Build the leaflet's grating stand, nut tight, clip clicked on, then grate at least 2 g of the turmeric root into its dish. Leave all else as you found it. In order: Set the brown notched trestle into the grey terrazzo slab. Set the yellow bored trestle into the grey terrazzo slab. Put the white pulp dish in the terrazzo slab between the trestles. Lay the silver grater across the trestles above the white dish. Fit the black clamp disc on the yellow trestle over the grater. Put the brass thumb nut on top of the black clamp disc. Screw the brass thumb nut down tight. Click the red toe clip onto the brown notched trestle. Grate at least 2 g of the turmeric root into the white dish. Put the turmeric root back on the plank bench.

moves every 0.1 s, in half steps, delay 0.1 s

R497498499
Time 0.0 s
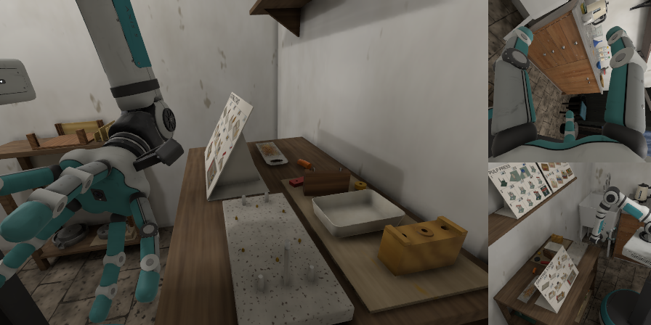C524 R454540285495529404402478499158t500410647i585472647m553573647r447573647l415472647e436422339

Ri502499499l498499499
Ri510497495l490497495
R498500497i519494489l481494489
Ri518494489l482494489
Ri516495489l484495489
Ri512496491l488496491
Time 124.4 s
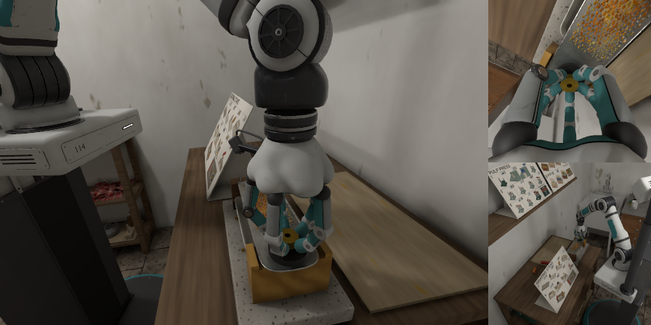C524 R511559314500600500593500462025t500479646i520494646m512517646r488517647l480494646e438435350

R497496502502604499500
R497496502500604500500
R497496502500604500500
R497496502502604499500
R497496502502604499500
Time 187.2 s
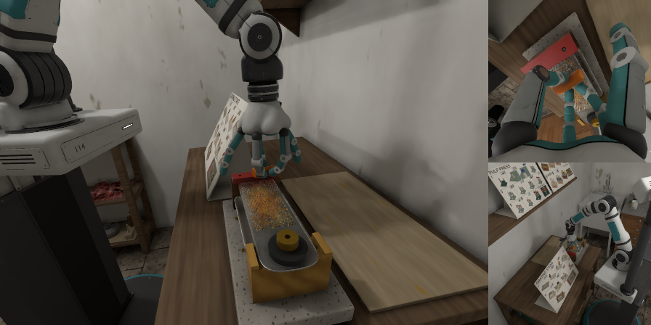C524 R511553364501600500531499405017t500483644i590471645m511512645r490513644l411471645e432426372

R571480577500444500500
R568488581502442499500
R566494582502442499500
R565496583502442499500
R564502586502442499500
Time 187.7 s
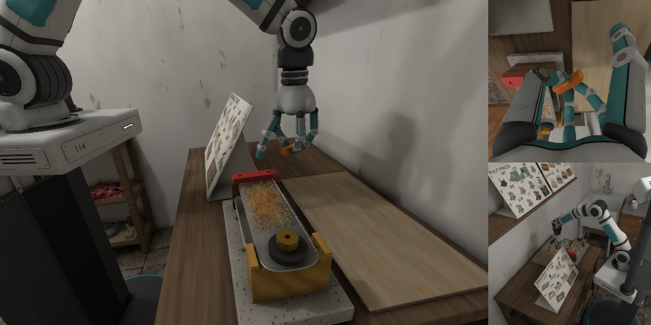C524 R530550387500600500576500435017t500483644i590471645m511512645r490513644l411471645e443434381

R559506589501444497500
R552512590499444498500
R548514590500444500500t501527481m497479488r500482492
R543522593502444499500
R537528594501444497500
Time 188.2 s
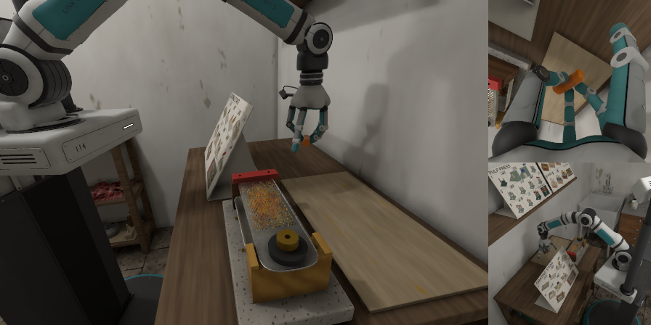C524 R545554412499600500599501483017t500483644i590471645m511512645r490513645l411471645e454449392

R529538594501444497500
R523546590502446499500
R515558583502448499500
R508568576502450499500
R504576557501458497500
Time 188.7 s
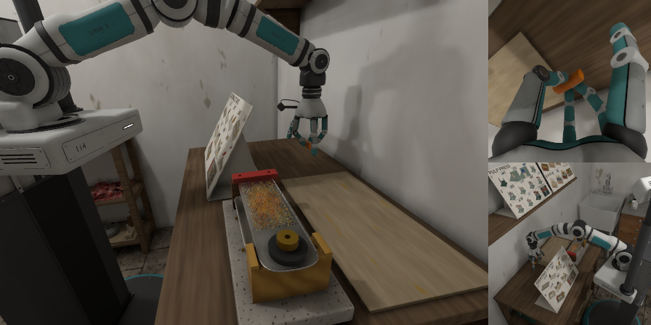C524 R551569436499600500594501534017t500483644i590471645m511512645r490513645l411471645e462468404

R501578538501470497500
R499568519502482499500
R498556505
R499540498
R497524499
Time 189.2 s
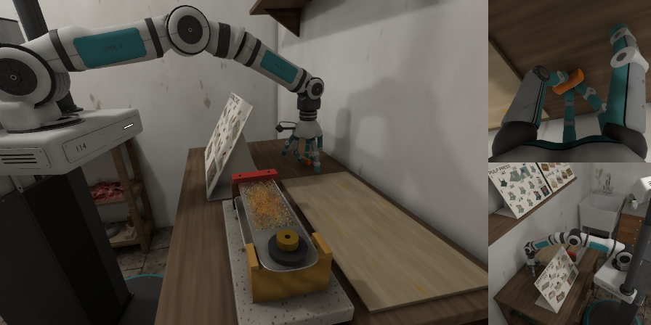C524 R552587442499600500588500548017t500483644i590471645m511512645r490513645l411471645e465482408

R497512499
hold
hold
hold
Rt501514492m497490495r502492496
R496498497t500501500m500499500r500499500l500501500
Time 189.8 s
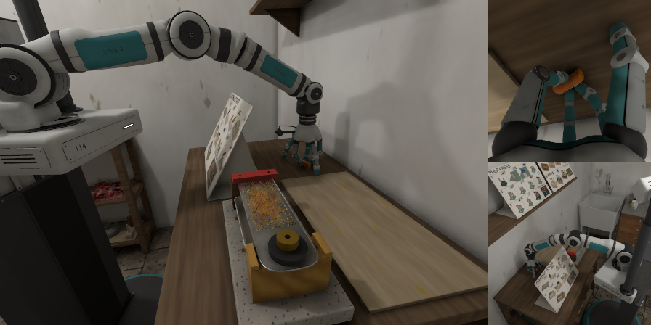C524 R552588442500600500588500548017t500483644i590471645m510512645r490513645l410470645e465483408

Rt500499500m501500500r499500500l500501500
Rm501500500r499500500l500499500
Rt500500499r499500500l500499500
Rm501500500r498501500
Rt500497499i502500499m504504500r496504500l499500500
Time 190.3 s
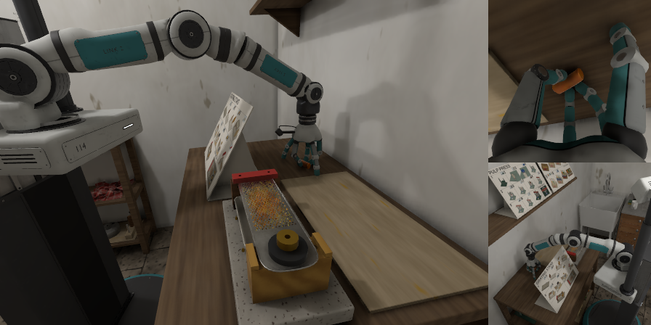C524 R552588442500600500588500548022t500479646i590471645m511514646r490515645l409470644e465483408

Rt500494500i512496493m506507500r494507500l491497494
Rt500493501i513496492m505507501r495506501l488496492
R499498498t500496501i513496492r497504501l482494487
Rt500499501i512496491m500502501r499502501l485495489
Ri510497492
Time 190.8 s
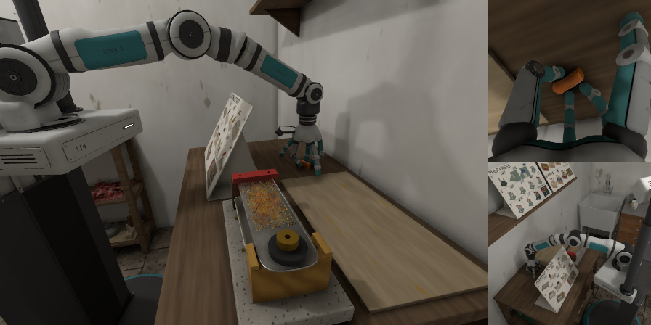C524 R552588442500600501588500548038t500473646i603467637m516521646r484521646l394465635e465483408

R497494499i508497494
R497482499
R496466497501500497500t500498500i502499498m501502500r499502500
R496444497502500492500t500495500m504505500r497505500
R496426497505500484500t500491500i501500498m505508500r495507500
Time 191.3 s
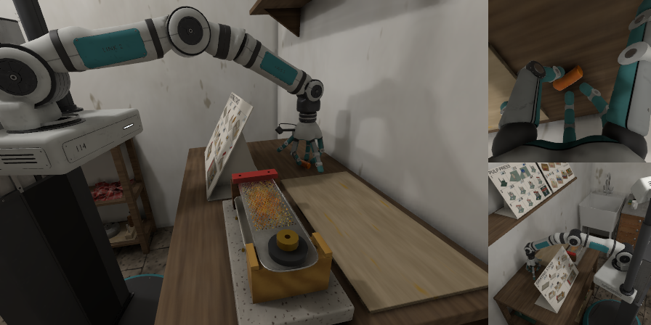C524 R552584442501600501588499548039t500472646i611464631m516522647r484522646l387463629e463476407

R496410497509500475500t500489500i503499497m507509500r494509500
R494402497512500468500t500489500m507509500r493509500
R495408496513500470500t500489500m507510500r493510500
R495420496510500474500t500491500m506508500r494508500
R496442497506500483500
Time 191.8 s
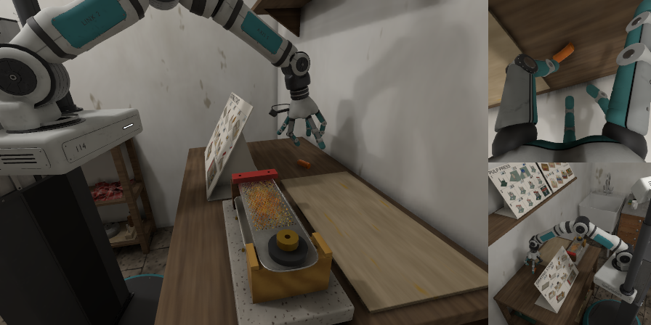C524 R552560442526596511584472546071t500456646i611464631m525535647r475535646l387463629e451448403

R497460499504500491500
R499480498
hold
hold
hold
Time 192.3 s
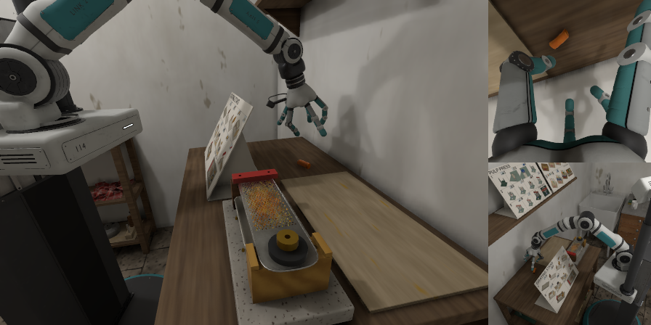C524 R552553442532594513582466546080t500452646i612464630m528539647r472539646l387463629e448445402

hold
hold
hold
hold
hold
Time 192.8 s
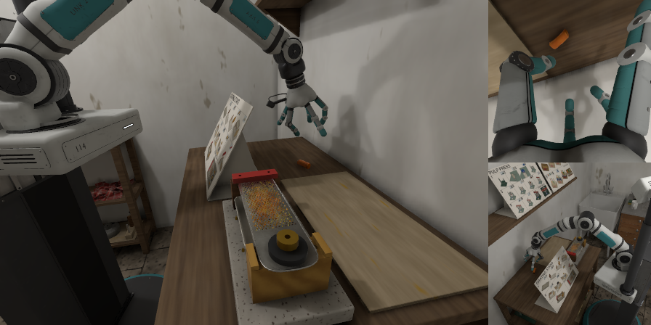C524 R552553442532594513582466546080t500452646i612464630m528539647r472539646l387463629e448445402

hold
hold
hold
hold
hold
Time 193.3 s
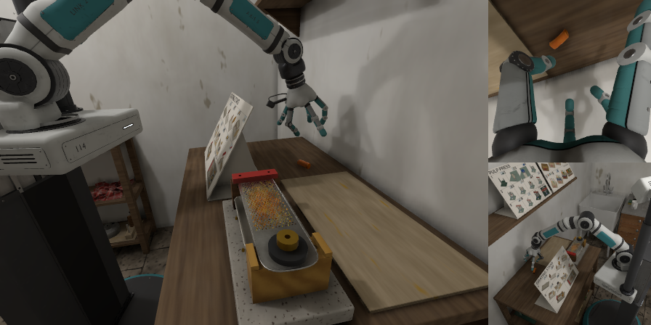C524 R552553442532594513582466546080t500452646i612464630m528539647r472539646l387463629e448445402

done
